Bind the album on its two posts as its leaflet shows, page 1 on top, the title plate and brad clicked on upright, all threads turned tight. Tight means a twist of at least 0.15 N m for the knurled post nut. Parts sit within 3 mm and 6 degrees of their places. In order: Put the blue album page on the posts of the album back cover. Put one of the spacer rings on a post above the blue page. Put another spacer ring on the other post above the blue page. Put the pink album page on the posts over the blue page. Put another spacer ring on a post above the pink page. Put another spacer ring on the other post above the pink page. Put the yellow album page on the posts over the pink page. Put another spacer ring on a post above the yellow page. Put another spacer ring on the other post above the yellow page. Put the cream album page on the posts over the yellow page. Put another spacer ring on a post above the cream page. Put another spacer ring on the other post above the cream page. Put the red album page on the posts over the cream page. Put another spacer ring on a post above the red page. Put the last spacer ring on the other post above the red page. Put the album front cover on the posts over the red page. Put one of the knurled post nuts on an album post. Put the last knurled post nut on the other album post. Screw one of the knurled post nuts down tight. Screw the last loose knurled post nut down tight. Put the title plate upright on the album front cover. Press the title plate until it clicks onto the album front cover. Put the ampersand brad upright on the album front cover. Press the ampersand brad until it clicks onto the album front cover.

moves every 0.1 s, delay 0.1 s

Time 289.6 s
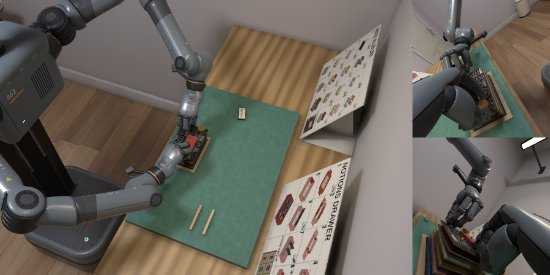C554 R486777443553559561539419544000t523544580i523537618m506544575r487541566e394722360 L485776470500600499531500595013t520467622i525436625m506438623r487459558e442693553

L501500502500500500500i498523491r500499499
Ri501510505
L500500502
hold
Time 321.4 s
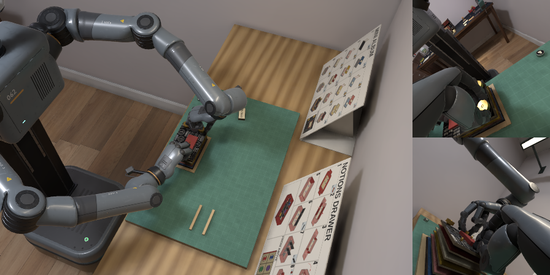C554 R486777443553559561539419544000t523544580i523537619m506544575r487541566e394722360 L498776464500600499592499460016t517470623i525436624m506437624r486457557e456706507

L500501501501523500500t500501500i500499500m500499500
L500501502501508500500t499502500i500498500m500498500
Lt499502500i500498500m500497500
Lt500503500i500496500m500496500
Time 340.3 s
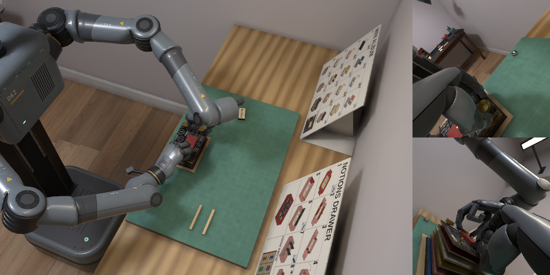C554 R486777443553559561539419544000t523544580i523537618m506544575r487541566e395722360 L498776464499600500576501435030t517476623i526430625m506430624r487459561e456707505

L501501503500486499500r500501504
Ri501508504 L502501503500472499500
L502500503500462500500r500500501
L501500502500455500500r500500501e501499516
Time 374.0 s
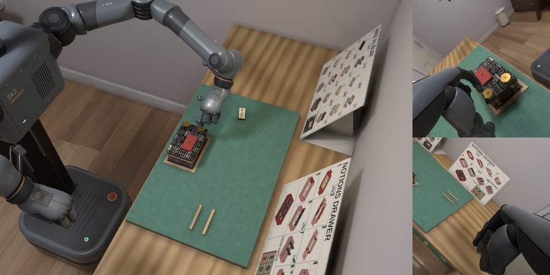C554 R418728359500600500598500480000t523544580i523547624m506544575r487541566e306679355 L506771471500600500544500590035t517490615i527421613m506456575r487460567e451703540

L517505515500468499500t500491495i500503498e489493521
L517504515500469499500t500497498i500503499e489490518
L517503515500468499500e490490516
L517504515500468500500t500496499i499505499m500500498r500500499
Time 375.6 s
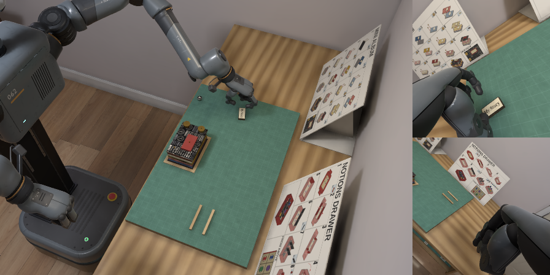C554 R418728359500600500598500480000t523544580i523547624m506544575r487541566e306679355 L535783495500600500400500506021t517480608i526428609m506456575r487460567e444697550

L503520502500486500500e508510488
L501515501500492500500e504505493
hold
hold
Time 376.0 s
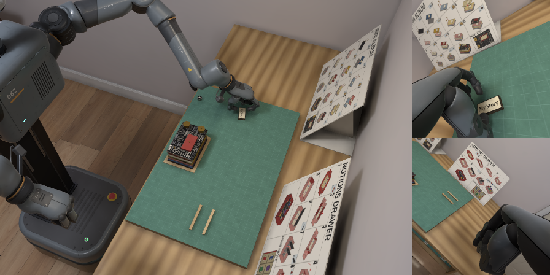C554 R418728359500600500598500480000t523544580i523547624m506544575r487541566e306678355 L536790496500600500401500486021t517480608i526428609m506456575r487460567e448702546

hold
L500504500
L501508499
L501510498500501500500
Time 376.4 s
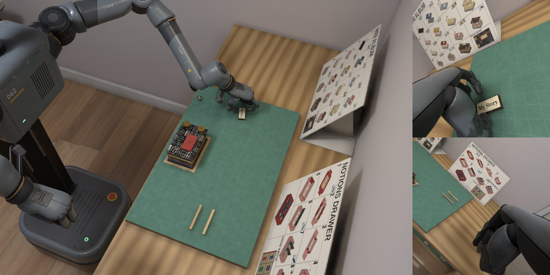C554 R418728359500600500598500480000t523544580i523547624m506544575r487541566e306678355 L536791496500600500401500486021t517480608i526428609m506456575r487460567e448702546

L501510499
L500509500
L500507500
hold
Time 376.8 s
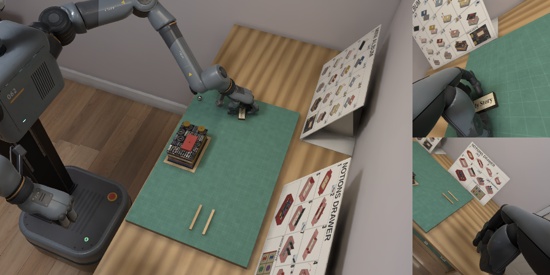C554 R418728359500600500598500480000t523544580i523547624m506544575r487541566e306678355 L536795495500600500401500487021t517480608i526428609m506456575r487460567e448705544

Lt500499500
Lt500497500i500503500
Lt500495500i500505500
hold
Li500505500
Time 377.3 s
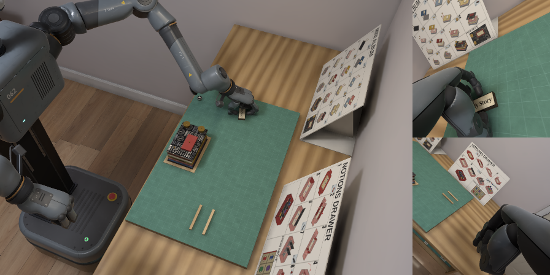C554 R418728359500600500598500480000t523544580i523547624m506544575r487541566e306678355 L536795495500600500401500487016t517477608i526431609m506456575r487460567e449706544

Lt500498500i499505500
Lt500498500i500505500
Li500502500
Lt500499499i500502499m500500499r500500499
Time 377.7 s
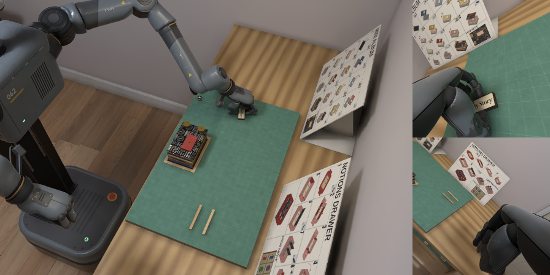C554 R418728359500600500598500480000t523544580i523547624m506544575r487541566e306678355 L536795495500600500401500487012t517475608i525436609m506456575r487460567e449706544

Lt501496498i500504497m500500497r500500497
Lt501494498i500507497
Lm500500497r500500497
Lt500493498i499508497m500500497r500500497
Lm500500497r500500497
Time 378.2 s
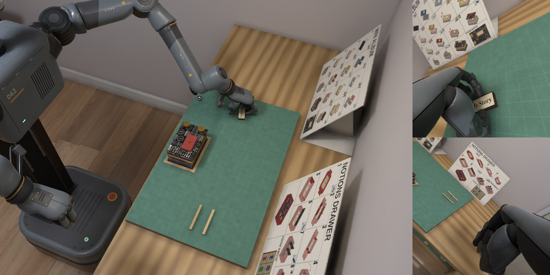C554 R418728359500600500598500480000t523544580i523547624m506544575r487541566e306678355 L536795495500600500401500487011t517473607i525436609m506456572r487460564e449706544

Lt501494498m500500497r500500497
hold
L500499500m500500497r500499497
L500490500
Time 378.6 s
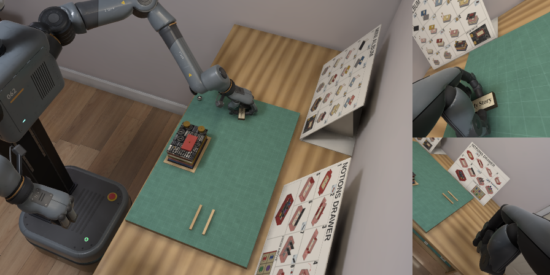C554 R418728359500600500598500480000t523544580i523547624m506544575r487541566e306678355 L536795495500600500401500487010t517473607i525436609m506456568r487460560e449706544

L499478498m500500497r500499498
L494467493500502500500
L487462487500504501500m500499498r500499499e493476508
L478467479500505501500
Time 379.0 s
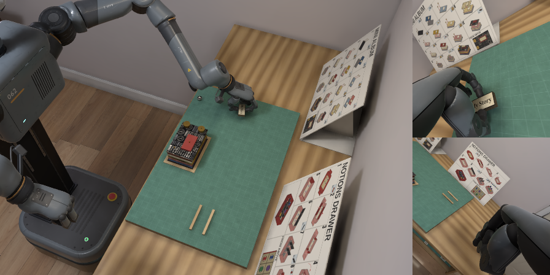C554 R418728359500600500598500480000t523544580i523547624m506544575r487541566e306678355 L535787494500600500401500488010t517473607i525436609m506456565r487458558e447701547

L471476471500506500500
L467485466500506500500
L465492464500506501500
L465494463500506501500e502495495
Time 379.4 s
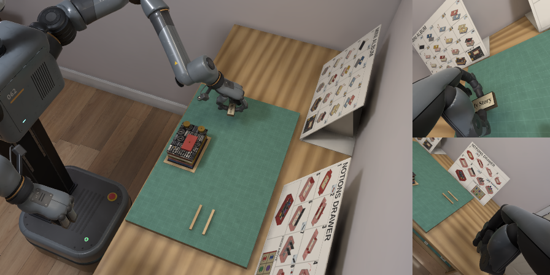C554 R418728359500600500598500480000t523544580i523547624m506544575r487541566e306679355 L525776484500600500400500496011t517473607i525436609m506455564r487458557e445695549

L465495463500506500500e503494493
L464495463500506500500
L464495464500506501500
L466495466500505501500
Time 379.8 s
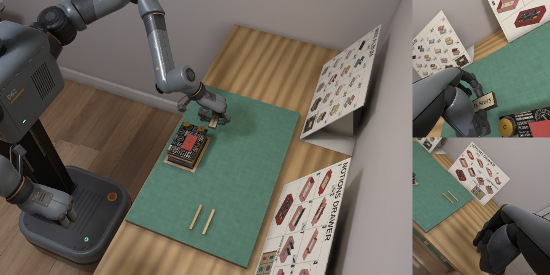C554 R418728359500600500598500480000t523544580i523547624m506544575r487541566e306679355 L507773466501600500400501506011t517473607i525436609m506455564r487458557e446693547

L469497469500505500500
L478503477500504500500e506500488
L487509486500503501500
L494508494
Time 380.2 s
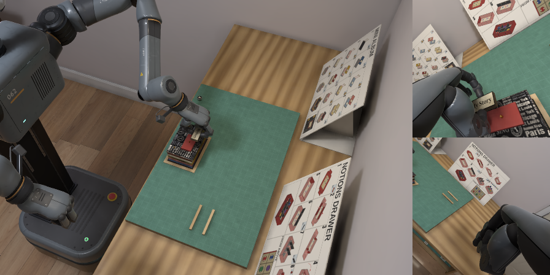C554 R418728359500600500598500480000t523544580i523547624m506544575r487541566e306679355 L494772454500600500401500513011t517473607i525436609m506455564r487458557e449693541

hold
hold
hold
L496501499500500499500
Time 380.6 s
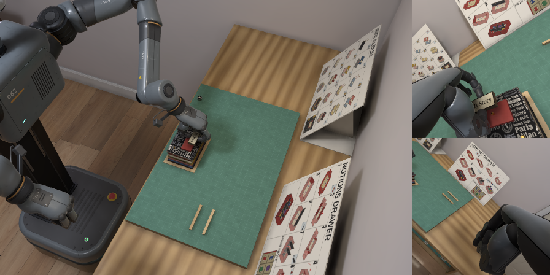C554 R418728359500600500598500480000t523544580i523547624m506544575r487541566e306678355 L493774452500600500401500515011t517473607i525436609m506455564r487458557e449694540

L492502499499500498500
L491503499499500497500
L492503500500500497500
L493504500
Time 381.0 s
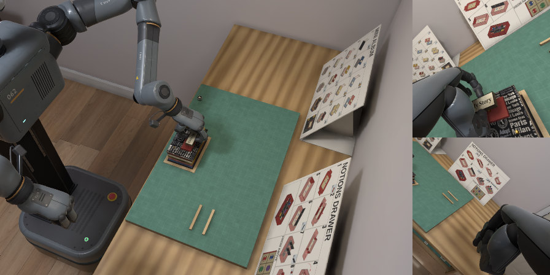C554 R418728359500600500598500480000t523544580i523547624m506544575r487541566e306678355 L490775452502600499401503515011t517473607i525436609m506455564r487458557e449695541

L496505500500501499500
L499505500
L500505500
L500504500
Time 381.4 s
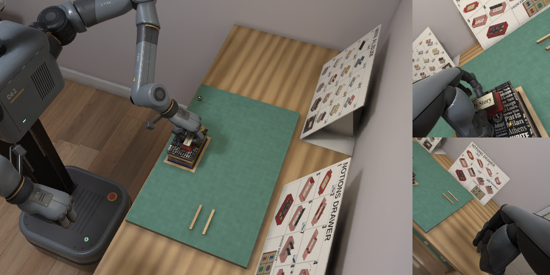C554 R418728359500600500598500480000t523544580i523547624m506544575r487541566e306678355 L488777452504600500401504516011t517473607i525436609m506455564r487458557e449696541

hold
L500500500
hold
hold
hold
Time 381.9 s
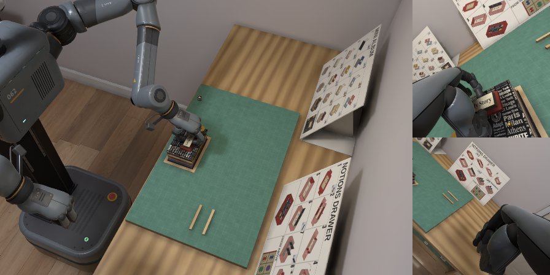C554 R418728359500600500598500480000t523544580i523547624m506544575r487541566e306678355 L488778451504600499401504516011t517473607i525436609m506455564r487458557e450697540

Lt501496499i499507497
L500500500t500499499i500502499
Lt500501500i500499500
Lt500502500i500499500
Lt500502500i500498500
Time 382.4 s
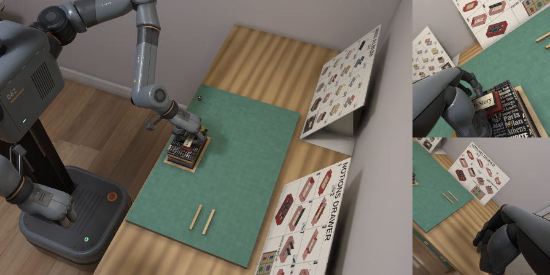C554 R418728359500600500598500480000t523544580i523547624m506544575r487541566e306678355 L488778451504600499401504516012t517473607i526435609m506455564r487458557e450697540

Lt500503500i500498500
Lt500505500i500495500m500500502r500501501
Lt500503500m500501505r500501505
Lm500502507r500501505
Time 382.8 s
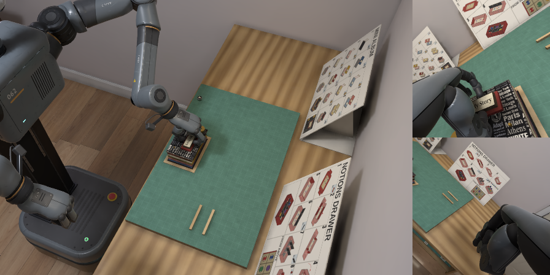C554 R418728359500600500598500480000t523544580i523547624m506544575r487541566e306678355 L488778451504600499401504516017t517477607i526432609m506455564r487458557e450697540

Lm500501507r500501506
Lm500500505r500501505
L500496500m500499504
L500492500t501497500i500503499r500500503
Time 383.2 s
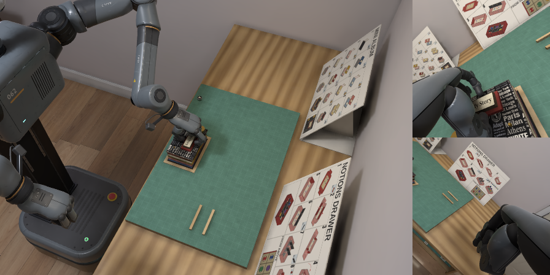C554 R418728359500600500598500480000t523544580i523547624m506544575r487541566e306678355 L488778451504600499401504516019t517479607i526429609m506457573r487460564e450697540

L499491501t501495500i500505499r500500501
L498492502i499505500
L499494501t500497500i500505500
Li500505500
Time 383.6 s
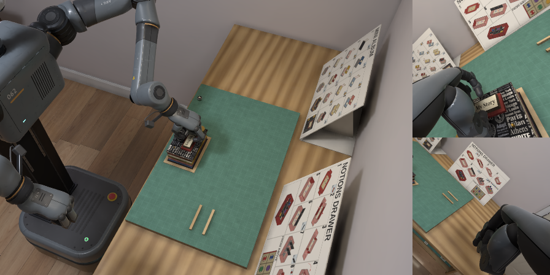C554 R418728359500600500598500480000t523544580i523547624m506544575r487541566e306678355 L488775452504600499401504516013t518475607i526434609m506456575r487460567e449695542

Lt500498500i500505500
Lt500498500i500505500
Lt500497500i500505500
Lt500496500i500505500
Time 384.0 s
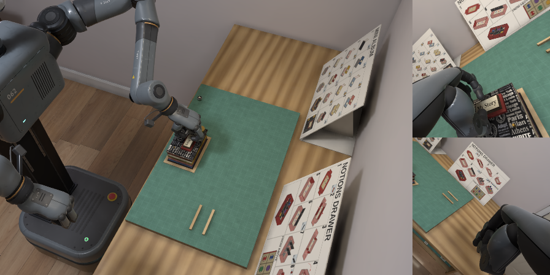C554 R418728359500600500598500480000t523544580i523547624m506544575r487541566e306678355 L488774452504600500401504516008t518472608i525440609m506456575r487460567e449695542

Li500505500
Lt500497500i500505500
Lt500496500i500505500
Lt500496500
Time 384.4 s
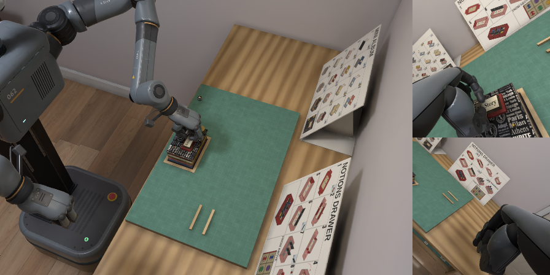C554 R418728359500600500598500480000t523544580i523547624m506544575r487541566e306678355 L488774452504600499401504516001t518468608i525446609m506456575r487460567e449695542

Lt500495500i500502500
L499501500t500495500
L499503500501500500500t500495500
L500505500t500495500
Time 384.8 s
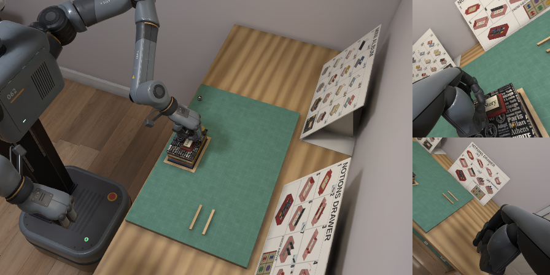C554 R418728359500600500598500480000t523544580i523547624m506544575r487541566e306678355 L488774452504600499401504516000t518463608i524449609m506456575r487460567e449695542

L500505500t500499499i500502499
L500505500t500498498i500503498m500500498r500500498
L500504501m500500497r500500497
L500505501t501497499i500504498m500500497r500500497
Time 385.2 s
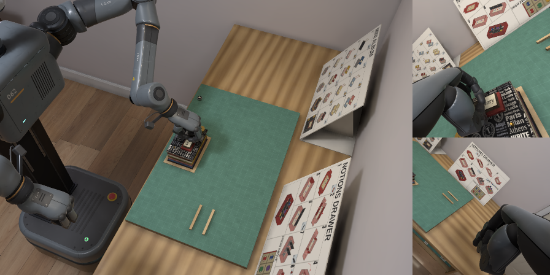C554 R418728359500600500598500480000t523544580i523547624m506544575r487541566e306678355 L488776452505600500401504516000t517461608i524449609m506456575r487460566e449696541

L500507501t501494498i500506497m500500497r500500497e501500497
L500509501t501493497i499507496m500500497r500500497
L500511501m500500497r500500497
L500512501m500500497r500500497
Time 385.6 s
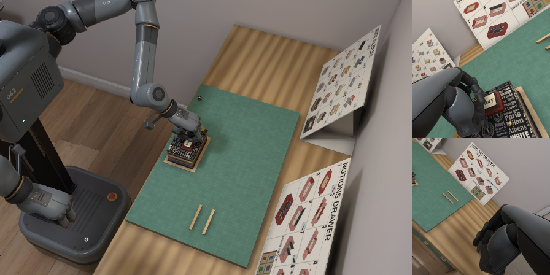C554 R417728359500600500598500480000t523544580i523547624m506544575r487541566e306678355 L488776452505600500401505516000t517461607i524450608m506456570r487460562e449696540

Lm500500497
Lm500500497r500499498
Lm500500497r500499498
Lm500500497
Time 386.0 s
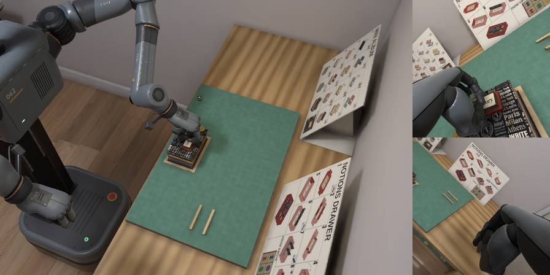C554 R417728359500600500598500480000t523544580i523547624m506544575r487541566e306679355 L488777452505600500401505516000t516460605i524451607m506456566r487460559e450696540

Lr500499499
Lm500499499r500499499
Lr500499499
L501508501r500499499
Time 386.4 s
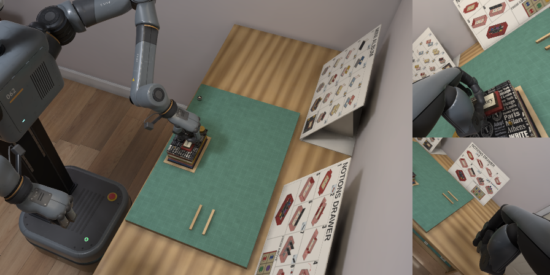C554 R417728359500600500598500480000t523544580i523547624m506544575r487541566e306679355 L488777452505600500401505516000t516460605i524451607m506455564r487458557e450696540

L501505501
L501497502t502496499i500504498m500501501r500500501
L501487502500501500500t501503501i500495500m500501505r500501504
L502482510500505500500t501512502i502485501m500499507r500502508
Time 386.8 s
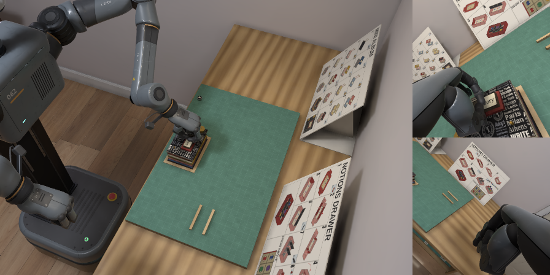C554 R418728359500600500598500480000t523544580i523547624m506544575r487541566e306679355 L488776452504600500401504516000t517460606i524451608m506455564r486457557e449696541

L502486526500511501500t501514501i502483501m500500509r500500507
L504496540500516501500m500501507r500501506
L505507547500519501500t500506500
L506514549500519501500e468494536
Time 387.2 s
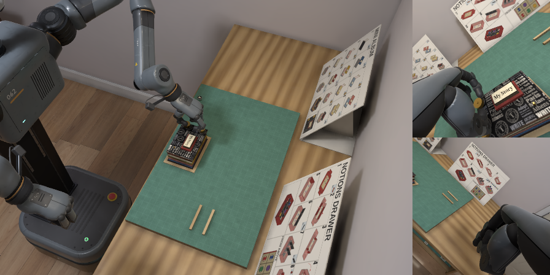C554 R417728359500600500598500480000t523544580i523547624m506544575r487541566e306679355 L489772464504600500406503534012t518473607i526434609m506456574r487459566e442692553

L506515548500519501500
L506514547501519502500
L505515548501519502500
L505513544500518501500
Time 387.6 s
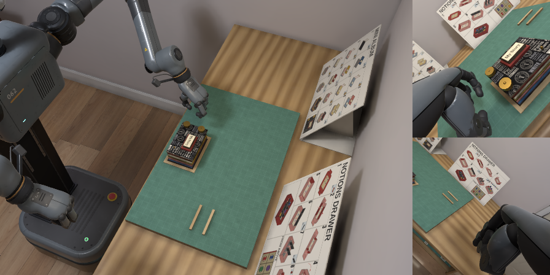C554 R418728359500600500598500480000t523544580i523547624m506544575r487541566e306678355 L492778486501600500420501560014t517475608i526433609m506456575r487460566e428690567

L505511539500515501500
L505510535501514501500
L505510533502514501500
L504510532502513501500
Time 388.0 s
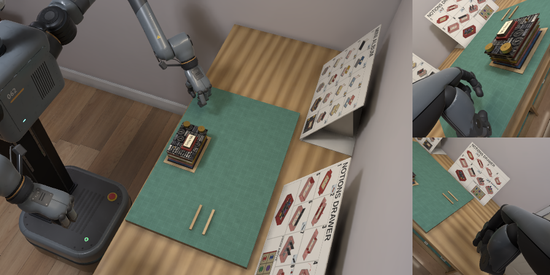C554 R418728359500600500598500480000t523544580i523547624m506544575r487541566e306678355 L494783503500600500436500577014t517475608i526433609m506456575r487460566e421688571

L503511530501512501500e499505502
L501514522500510500500
L500516513500508500500
L501509505
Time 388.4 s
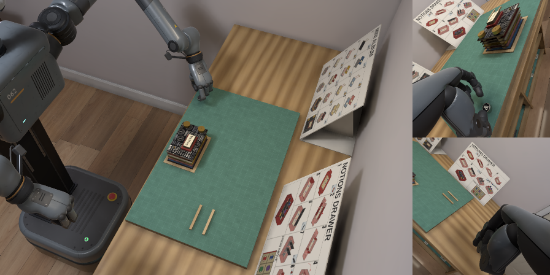C554 R418728359500600500598500480000t523544580i523547624m506544575r487541566e306679355 L495789514500600500449500586014t517475608i526433609m506456575r487460566e421689571

L500503501501501501500
hold
hold
L501503498
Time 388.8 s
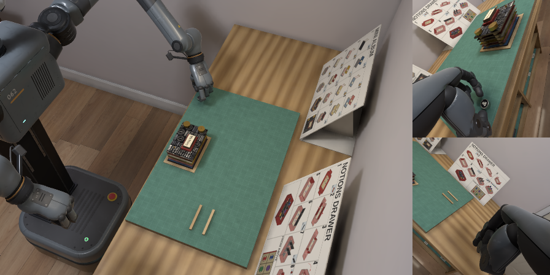C554 R418728359500600500598500480000t523544580i523547624m506544575r487541566e306679355 L496790514499600501451499587014t517475608i526433609m506456575r487460566e423690571

L502507495500501499500
L503509495
L502510497
L500509499
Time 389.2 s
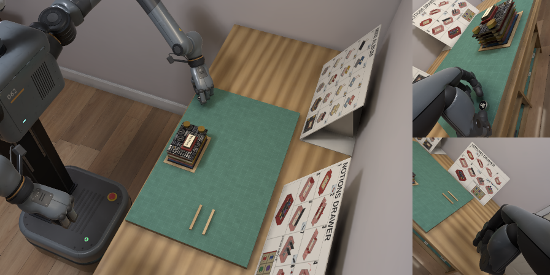C554 R418728359500600500598500480000t523544580i523547624m506544575r487541566e306679355 L497793513500600501452499588014t517475608i526433609m506456575r487460566e425691569

L500507500
hold
hold
hold
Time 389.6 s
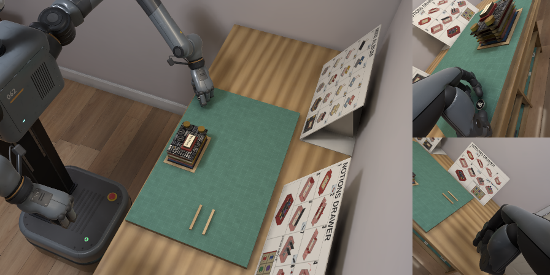C554 R418728359500600500598500480000t523544580i523547624m506544575r487541566e306679355 L497795512500600500452500588014t518475607i526433608m506456575r487460566e426692569

Lt500495500i500504501
hold
L500502501500500500500i500504500
L499503502t500498500i500505500
Li500505500
